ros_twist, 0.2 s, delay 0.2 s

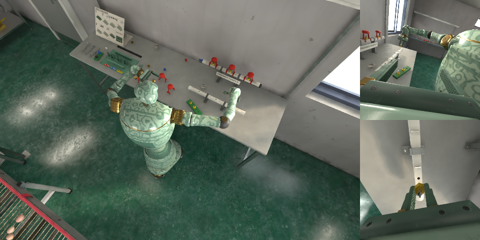R 399 -648 1009, 14 -19 -97, 98 -13 17, 22. L 380 54 1160, -30 -95 -7, -95 30 5, 110. Base. Camera -506 -406 2437, 41 12 -91, 23 -97 -2

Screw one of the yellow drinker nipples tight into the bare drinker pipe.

right_twist: {linear: {x: 0.010, y: -0.028, z: -0.030}, angular: {x: 0.23, y: 0.30, z: 0.57}}
right_gripper: {position: 0.019}
left_twist: {linear: {x: 0.000, y: 0.000, z: 0.000}, angular: {x: 0.00, y: 0.00, z: 0.00}}
left_gripper: {position: 0.110}
cmd_vel: {linear: {x: 0.000, y: 0.000}, angular: {z: 0.00}}
